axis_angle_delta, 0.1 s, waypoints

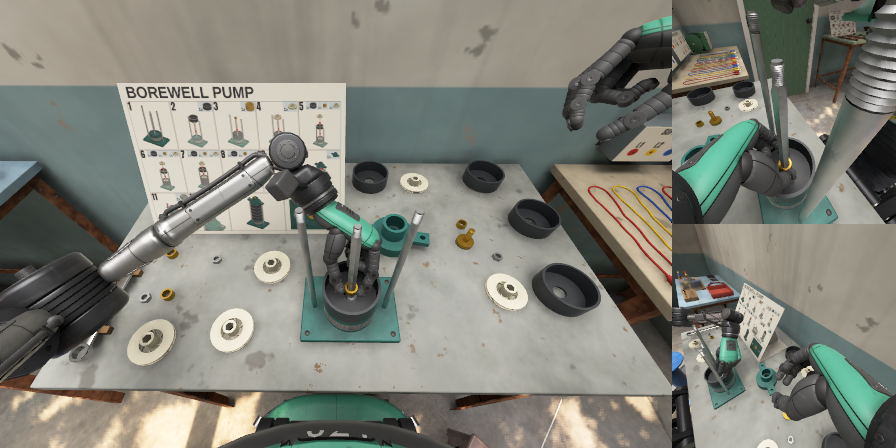R 401 -294 314, -31 45 -84, 82 57 1, 16, tips 15 31 124, 24 62 125, 7 62 125, -10 40 66, -21 39 59. L 304 -24 93, -54 6 -84, 9 100 1, 8, tips 15 -30 124, 16 -63 126, 7 -45 63, -10 -43 56, -22 -42 51. Base. Head 0 45. Camera 125 0 471, 63 0 -78, 0 -100 0

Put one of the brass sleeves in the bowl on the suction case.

right position: 0.0 0.1 -0.1; gripper: 1.6; thumb: 0.0 0.0 0.0; index: 0.0 0.0 0.0; ring: 0.0 0.0 0.1; little: 0.0 0.0 -0.1
left position: 0.0 0.0 0.0; rotation: -0.41 -0.43 0.80 0.3; gripper: 1.5; thumb: 0.0 0.6 0.0; index: -0.1 -0.5 -0.1; middle: 0.0 0.1 0.4; ring: 0.0 0.2 0.4; little: 0.1 0.2 0.2
base: 0.0 0.0 0.0
head: -0.5 -0.9
